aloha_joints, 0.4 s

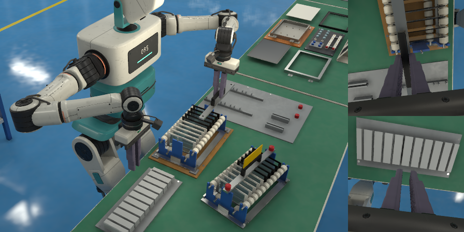R joints 125 81 -114 125 -80 95 -137, 340 -356 173, 0 0 -100, 0 -100 0, 15. L joints 92 40 -77 112 97 -103 -17, 404 155 193, 0 0 -100, -100 0 0, 14. Torso joints 351. Base. Camera 937 -1163 1116, -39 70 -60, 86 51 3
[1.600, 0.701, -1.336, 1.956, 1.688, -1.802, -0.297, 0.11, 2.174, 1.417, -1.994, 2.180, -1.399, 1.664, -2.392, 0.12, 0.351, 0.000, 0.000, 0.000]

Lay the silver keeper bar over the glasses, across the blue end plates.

[1.677, 0.447, -1.416, 1.931, 1.734, -1.724, -0.067, 0.00, 2.176, 1.418, -1.992, 2.180, -1.397, 1.666, -2.392, 0.12, 0.351, 0.000, 0.000, 0.000]
